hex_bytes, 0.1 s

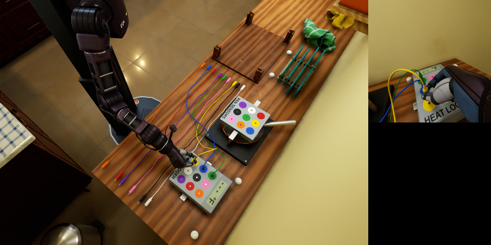R 26 831 265, 74 65 18, 23 0 -97, 1, tips 13 30 105, 13 51 106, 6 37 55, -8 34 49, -18 34 45. Base. Camera 942, -1 89 46, 100 2 0

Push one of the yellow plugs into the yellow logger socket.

800800800800800800FFF800800800800800800800800800800800800800800800800800800
